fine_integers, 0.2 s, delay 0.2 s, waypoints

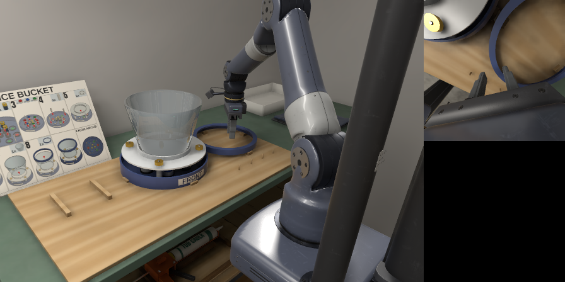R 513 -213 112, -1 1 -100, 79 -62 -1, 38. Base. Camera -206 607 583, 64 -64 -42, -69 -72 4
51301,-21306,11161,-28167,-13693,30,3832,0,0,0

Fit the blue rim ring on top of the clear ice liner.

51283,-21303,10733,-28187,-13696,10,3832,-67,-1,4
